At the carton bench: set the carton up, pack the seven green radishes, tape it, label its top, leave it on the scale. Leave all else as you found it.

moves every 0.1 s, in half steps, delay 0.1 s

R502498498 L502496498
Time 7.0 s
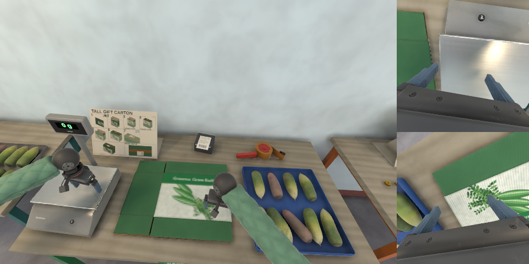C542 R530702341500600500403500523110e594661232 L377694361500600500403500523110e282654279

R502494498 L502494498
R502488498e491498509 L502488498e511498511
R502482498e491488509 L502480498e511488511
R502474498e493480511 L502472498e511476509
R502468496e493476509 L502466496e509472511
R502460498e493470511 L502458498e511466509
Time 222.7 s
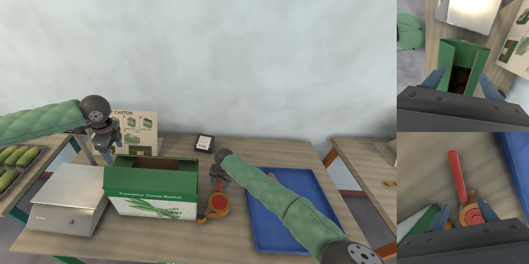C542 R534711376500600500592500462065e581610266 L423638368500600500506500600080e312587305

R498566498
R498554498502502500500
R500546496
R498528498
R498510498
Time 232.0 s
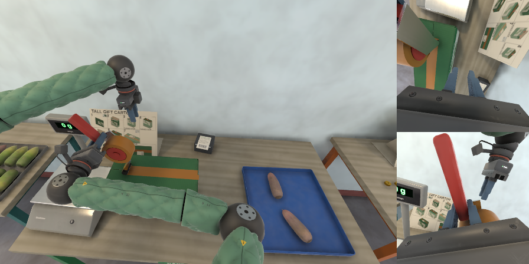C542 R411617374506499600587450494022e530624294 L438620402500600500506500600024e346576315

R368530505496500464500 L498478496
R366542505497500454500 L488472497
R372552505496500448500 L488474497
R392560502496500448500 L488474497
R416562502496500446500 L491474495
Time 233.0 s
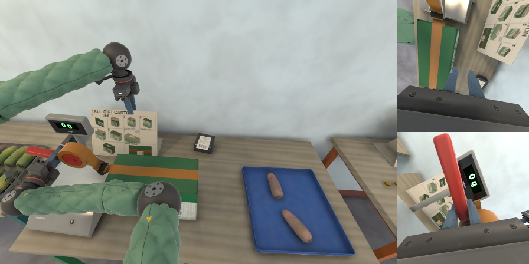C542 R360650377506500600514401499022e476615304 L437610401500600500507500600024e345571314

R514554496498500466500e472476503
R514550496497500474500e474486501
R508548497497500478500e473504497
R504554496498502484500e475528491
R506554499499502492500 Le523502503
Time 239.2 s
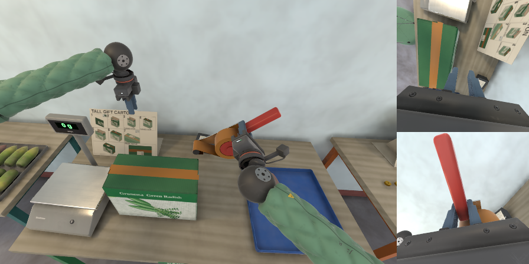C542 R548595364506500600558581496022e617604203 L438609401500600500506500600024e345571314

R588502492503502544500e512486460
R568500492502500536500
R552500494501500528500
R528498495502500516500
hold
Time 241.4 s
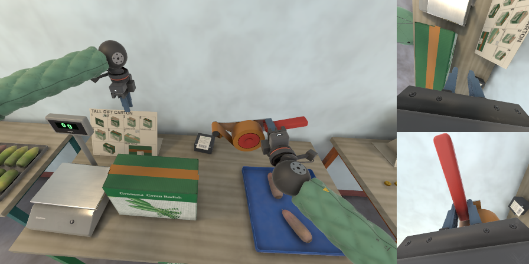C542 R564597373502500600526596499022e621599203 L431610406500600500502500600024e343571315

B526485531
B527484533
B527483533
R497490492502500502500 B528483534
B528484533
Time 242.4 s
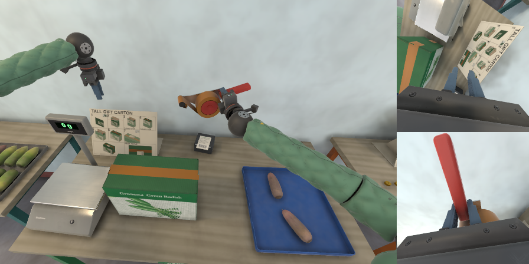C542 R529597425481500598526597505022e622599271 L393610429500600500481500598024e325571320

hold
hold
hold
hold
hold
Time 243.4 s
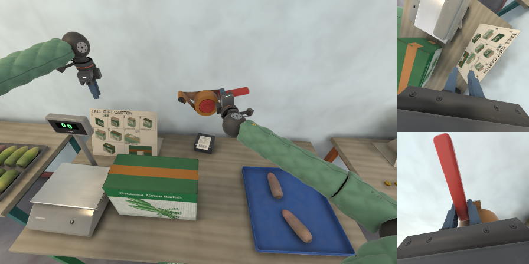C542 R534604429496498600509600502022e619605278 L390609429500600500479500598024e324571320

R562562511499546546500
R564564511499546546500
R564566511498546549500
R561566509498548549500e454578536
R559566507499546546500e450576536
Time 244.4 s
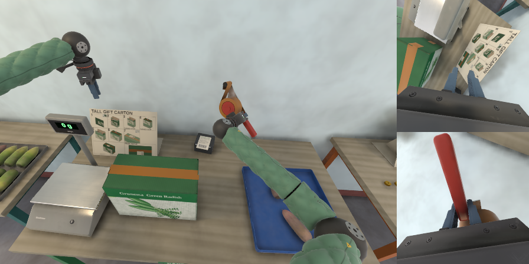C542 R566641435563528573439576523022e603636289 L390609429500600500479500598024e324570320

R553568504499546546500e436560536
R553570504499546546500e434554538
R551568504499546546500e432550538
R547566505501544546500e434542540
R547566505501546546500
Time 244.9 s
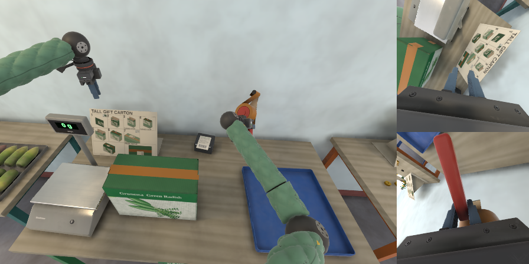C542 R582663438568562539428544554022e586652297 L390610429500600500479500598024e324570320

R545568505501546546500
R541570505501544544500
R539574506501546546500
R535580506501546544500
R529588503501544544500
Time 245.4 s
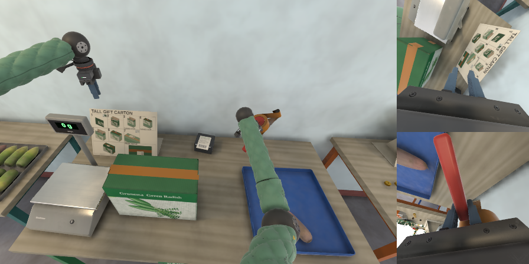C542 R594685440546588513446517582022e571658307 L390609429500600500479500598024e324570320

R520596502501544544500
R514600500501542542500
R504596502502536536500
R500588498501532530500
R498574496501526522500
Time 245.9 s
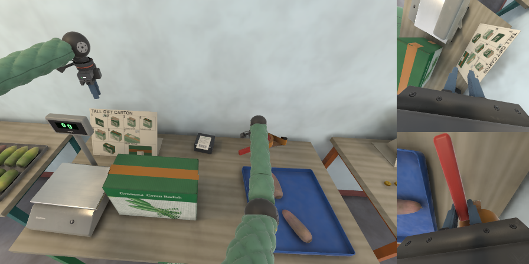C542 R597713441512599500476503597022e559657316 L390610429500600500479500598024e324570320

R496560496502522518500
R495542494501516512500
R495530494501512510500
R495512494
hold
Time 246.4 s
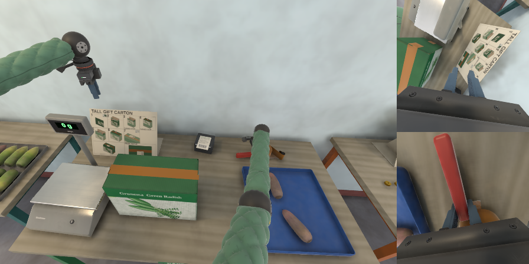C542 R597726441499600499489500599022e556654321 L390609429500600500479500598024e323570320

hold
R498494496
R498498496500500498540 L497498494500498500500
R498498496502500498540 L483498478500482500500
R498490496502500498540 L469498457500464500500
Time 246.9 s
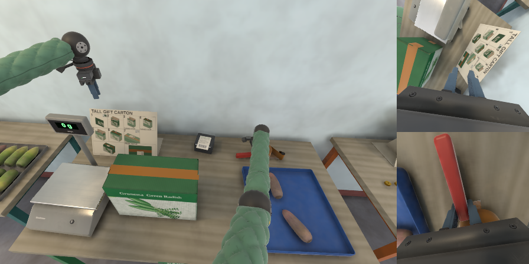C542 R597726441499600500489500599022e556654321 L390609428500600500477500597024e323570320

R498456496500500498540 L457498441500450500500
R496414496500500500520 L452496431500442498500e446512472
R490382497504496504500e515482504 L447496428500438498500e442510466
R476368499511490509500 L449496425500438500500e443510462
R451374498520480518500 L451498427500440500500
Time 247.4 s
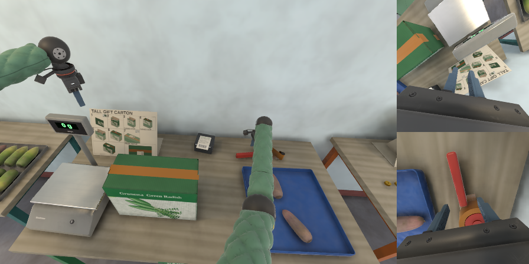C542 R594704441497600504485496599065e560656316 L377610410500600501429499570024e301573307

R424388501529470527500 L452498429500438498500
R407414501536462532500 L450500429498438498500
R401436499538460534500 L448500430498438498500e451508457
R401456497538460536500 L450500433498440500500
R401466497538458536500 L454498437498444500500
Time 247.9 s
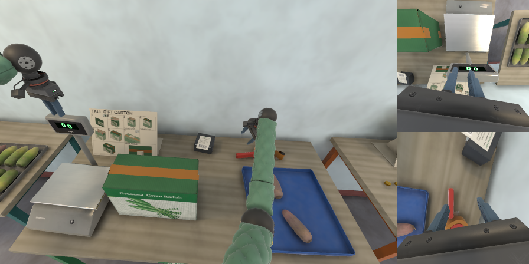C542 R574683441469591526463463585065e558665309 L364610393500600501403500525024e287574296

R401474495540458536500 L461500440500450500500
R403478493540460536500 L466500450500458500500
R405484493538460534500 L473498459500466498500
R404490491538460534500 L478498468500474498500
R408498490536460534500 L486498482498486500500
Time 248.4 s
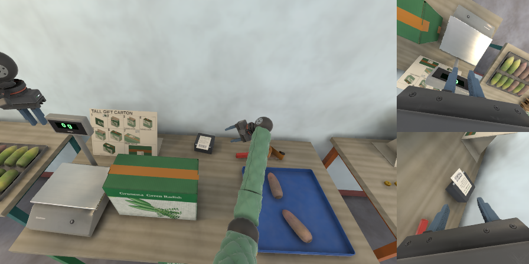C542 R548678440431563536455424547065e546676305 L355611380500600501401500485024e276576284

R416510490534464532500 L495496493498496500500
R430528490531468529500 L500496496
R444548488527474523500
R469552492516484514500
R483550494509490507500
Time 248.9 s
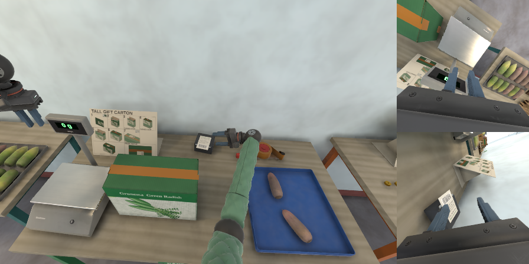C542 R528688438409532525469405510065e533681306 L354611379500600500402500481024e274576282

R498526496
R500506496500500500500
hold
hold
hold
hold
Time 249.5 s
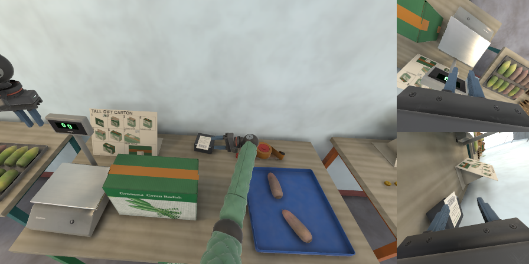C542 R528692438408531524470405508065e533681306 L354611379500600500402500481024e274576282

L498498498
R498496500 L494498497
hold
hold
hold
R492514501500500500461
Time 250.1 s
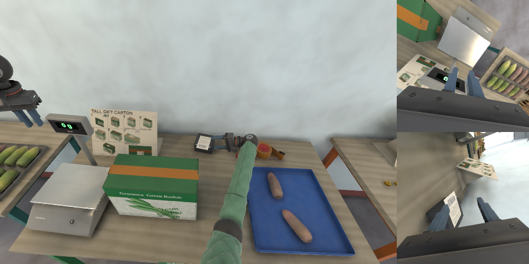C542 R528692438408531524470405508065e533681306 L353611379500600500402500481024e274576282

R483534506
R473550507
R469554510
R463550510500498500500
R459538511
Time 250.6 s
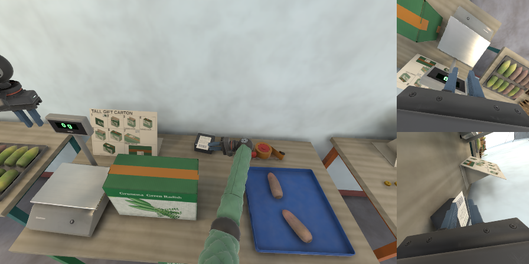C542 R521705441408531523470405508026e530680308 L354611379500600500402500481024e274576282

R459524509 L498496496
R449516508
R464502506
R472498505
R486496502
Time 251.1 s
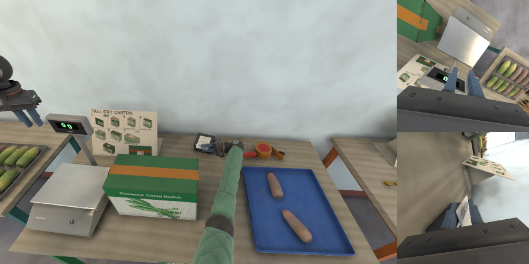C542 R512710444408531523470405508026e526680310 L353611379500600500402500481024e274576282

hold
hold
R500496496
R500496496500500500474
hold
hold
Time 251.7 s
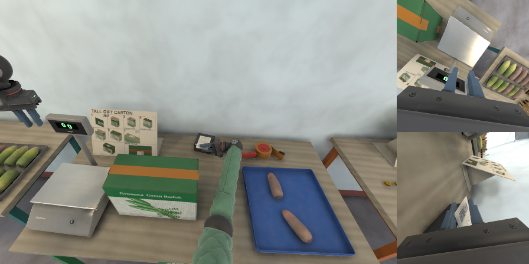C542 R511710444408531523470405508026e525680310 L353611379500600500402500481024e274576282

hold
hold
hold
hold
R498492496
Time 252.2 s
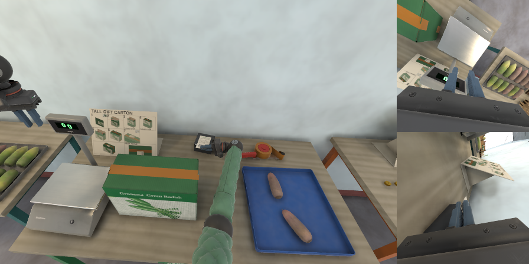C542 R511710444407529523472404507005e524680310 L353611379500600500402500481024e274576282

R497488492
R496484486499500494500
R496476484
R496468484
R496462484
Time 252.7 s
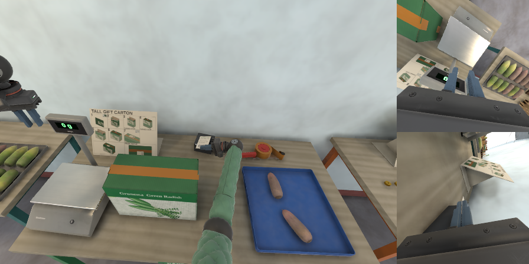C542 R510707442408531523470405508000e524682307 L353611379500600500402500481024e274576282

R496456484
R494446485
R497428488501498494500
R495412491500494484500e507486521
R491396489499490474500 Le509496511
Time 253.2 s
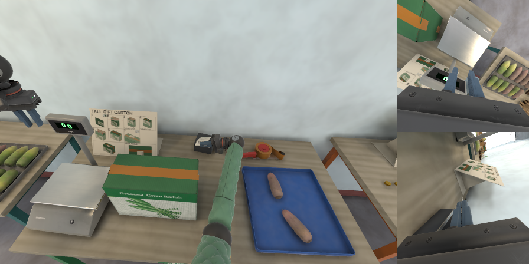C542 R509694438409533523468406507000e524685304 L353611379500600500402500481024e274576282

R484388486500488464500
R478396480501486456500e550458532
R469412473498484450500e584446529
R466428470498484448500e602434528
R466448470500482450500e592426532
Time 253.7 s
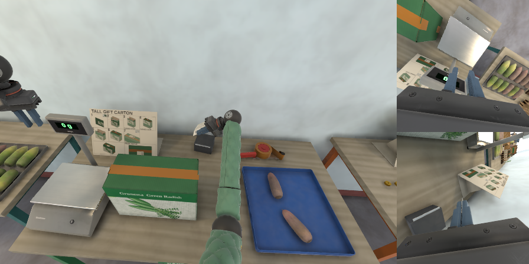C542 R503666434428568512432427502000e542674310 L353611379500600500402500481024e274575281

R460458468500482448500e579418539
R456460467498486448500e566410545
R443454460498490452500e562400549
R428444454501498460500e554390552
R416436451503512477500e537408542
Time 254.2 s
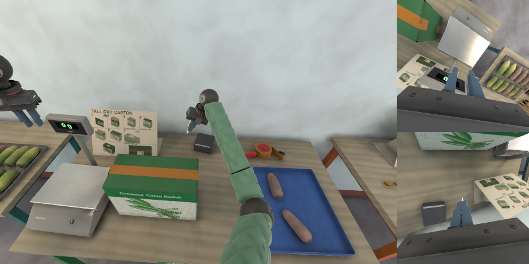C542 R490654425466594505406466493000e563650319 L353611379500600500402500481024e274575281

R410432452508524497500e501458528
R410438456510532517500
R413440462510536531500
R426448470511538539500
R437454475513538541500
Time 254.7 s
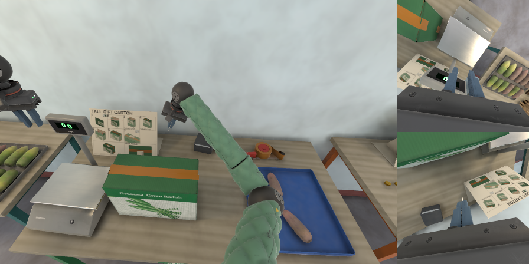C542 R467638414462590521410459515000e562651319 L353611379500600500402500481024e274575281

R441456477513536541500
R441456479513536541500
R443456478513536541500
R443456478513536541500
R445454478513536541500
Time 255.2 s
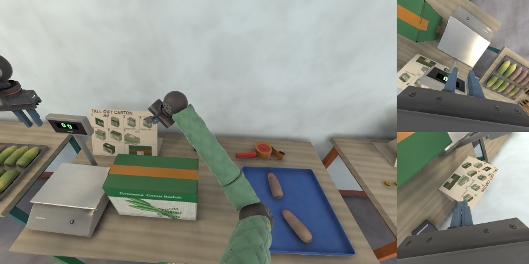C542 R453628409445571544437430533000e556663313 L353611379500600500402500481024e274575281

R447454480513536539500
R447456478513538541500
R449456478513536541500
R451456477513536539500
R453456477513536539500
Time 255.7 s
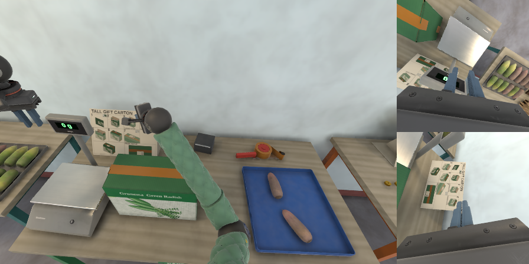C542 R437615403444540573485409538000e530685303 L353611379500600500402500481024e274575281

R455458477513536539500
R457460477513536539500
R459466477513536539500
R463470476512534537500e353538432
R467478480510532533500e367528433
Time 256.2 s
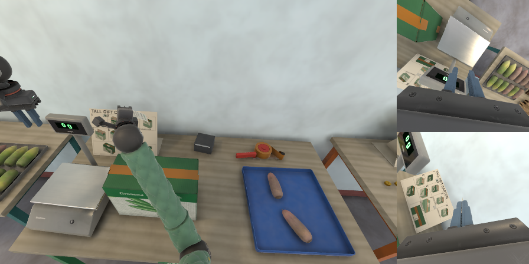C542 R425605397462513592531408525000e492699288 L353611379500600500402500481024e274575282

R476488483509526527500
R484504488508522521500
R493514491506516515500
R497510494503508510500
hold
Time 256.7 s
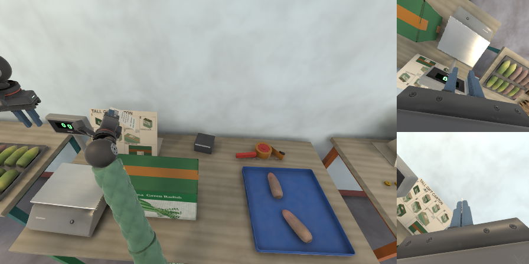C542 R419606394480500598553416511000e471703272 L353611379500600500402500481024e274575282

hold
hold
hold
R502498498
R504498498
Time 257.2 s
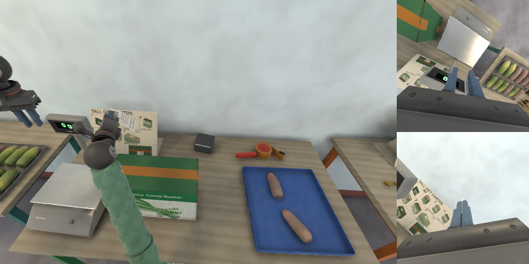C542 R419606394480500598553416511000e471703272 L353611379500600500402500481024e274575282

R506498497
hold
hold
hold
hold
B494505493
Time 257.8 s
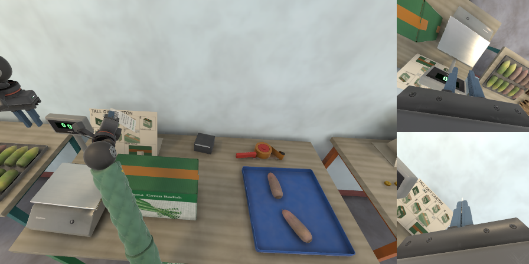C542 R419606394480500598553416511000e471704272 L353611379500600500402500481024e274575282

B483514481
B472524468
R500490486 B464532460
B459537453
B457538451
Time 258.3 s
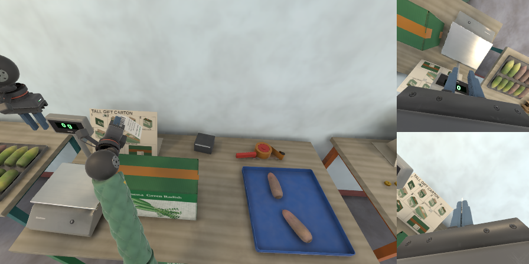C542 R431606380490500600554416505000e470704250 L364610371500600500400500491024e275574283

B458537452
B465531460
B473524469
B483515480
hold
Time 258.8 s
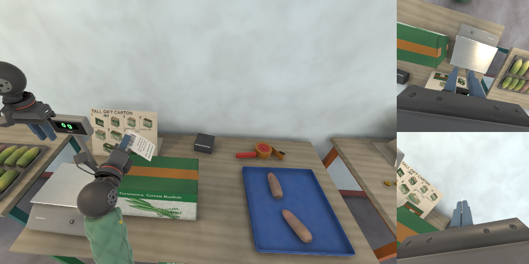C542 R446606358506500600554416497000e467704227 L378611360500600500400500506024e279575287

hold
hold
hold
hold
hold
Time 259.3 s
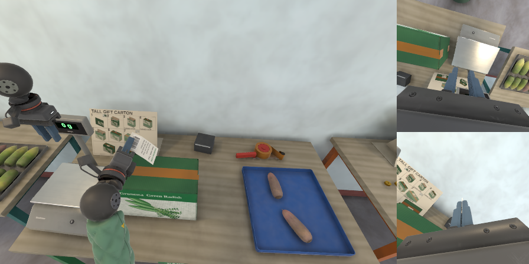C542 R447606358506500600554416497000e466704227 L379611361500600500400500507024e278575287

hold
hold
hold
hold
R500532496 L541502493500500500523
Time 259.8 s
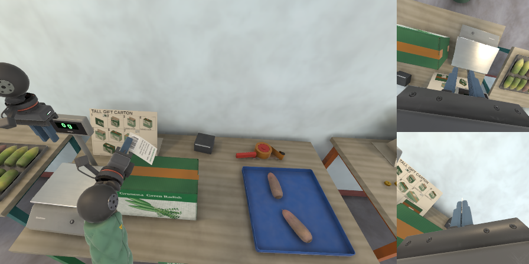C542 R447606358506500600554416497000e466704227 L379611360500600500400500507024e278575287

R495568494e500520450 L583506490
R498590496500502500500e503524435 L617510488
R498598498e498522432 L636512488
R498594496e493520438 L642514488
R496580496e492514451 L638514488
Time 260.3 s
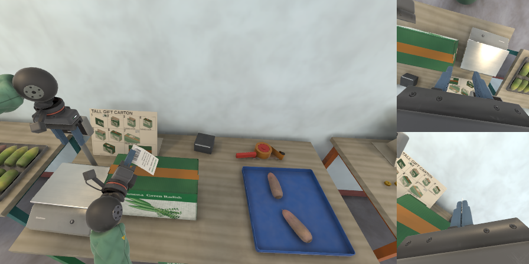C542 R446627358507500600554416496000e466710209 L406614358500600499400500507047e299576299

R496562496e492508465 L634514489
R496550498e493504473 L634514489502502500500
R496538498e492504483 L636514488
R496530496e493502491 L634520489
R492532497e491502491 L618550490
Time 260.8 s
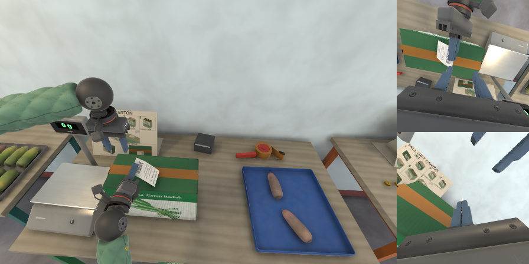C542 R444642358507500600554416496000e464712199 L442619356500600500400500507047e329577310

R488536499e489500489 L590580492
R484538500e501500494 L548602494
R482538500500502500500e503500494 L510610497
R484532498 L490602499
R488526497 L490586497
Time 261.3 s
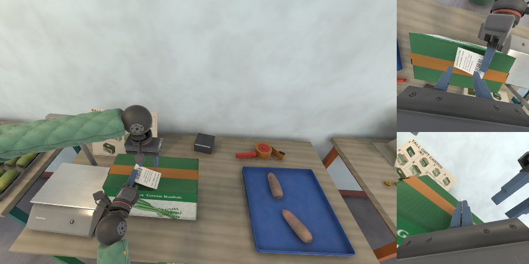C542 R441652358508500600554416496000e463713195 L458641354499600500400499507047e339587312

R494518497 L492566497e504538498
R498510498 L496556496
R500504498 L500536498
R502500498 L500528498
L500518498
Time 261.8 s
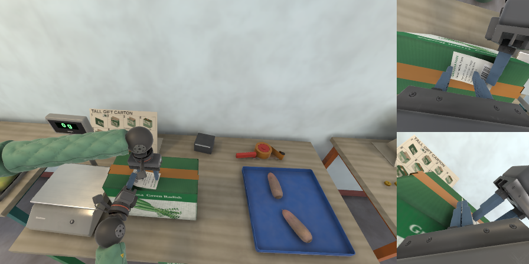C542 R439657358508500600554416496000e460713192 L456659354500600500400500507047e338597311

L500514498
L502508498
L502508498
hold
hold
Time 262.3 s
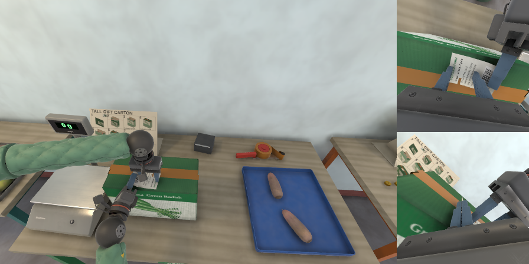C542 R439658358508500600554416496000e460713192 L456662354500600500400500507047e339599310

R502498498500500500500
hold
hold
hold
R502494498500500498514
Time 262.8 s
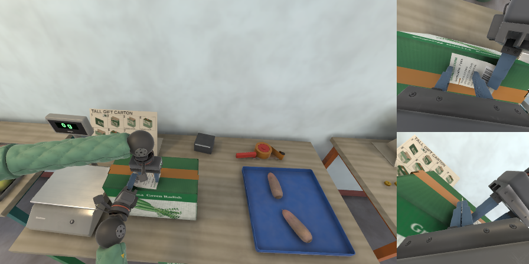C542 R439658358508500600555416496000e460713192 L456663354499600500400499507047e339599310

hold
hold
R498500498500500500500
R498502498
R498500496
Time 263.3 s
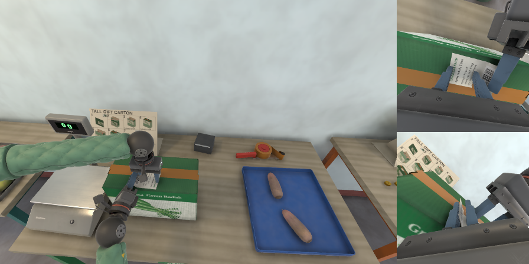C542 R440657358508500600554416496014e460713192 L456663355500600500400500507047e339599310

R497498492
R498498486
R500498480
R499498472
R498498466e504502479
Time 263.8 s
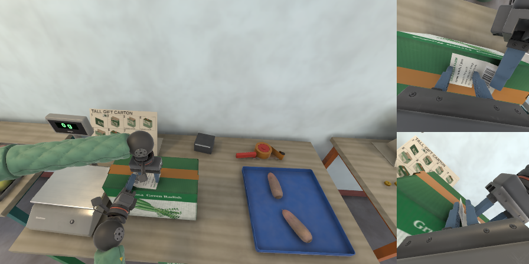C542 R439657355508500600554416496014e460713190 L456663355500600500400500507047e339599310

R499498454e506504469 L500492498
R499498442e501504458 L500480496
R499498420502498500500e505506435 L488478497
R500496393502496496500e518504411 L470486499
R518498397498488486500e570508425 L470500499
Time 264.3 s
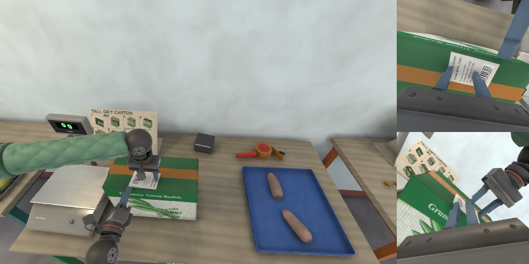C542 R438657339507500600554416496014e460714177 L454661355500600500400500507047e337598310

R544498428497478474500e637508464 L486510498
R565500450496470466500e682502491 L500518500
R569500470496470464500e691490512 L506514501
R568500482496468464500e694476526
R565498490496468466500e689462534
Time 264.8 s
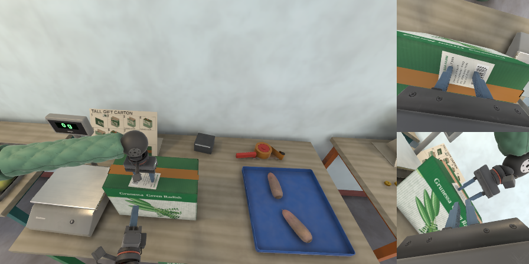C542 R451657323485505599529405509014e496714164 L451663355500600500400500507047e334599310

R566498492496470466500e685446535 L500496498
R563498491496470464500e677434532 L500488498
R565500488494470464500e674420528 L500480498
R565500488494470466500e662410528 L492480497
R565500488496468464500e654396526 L477488497
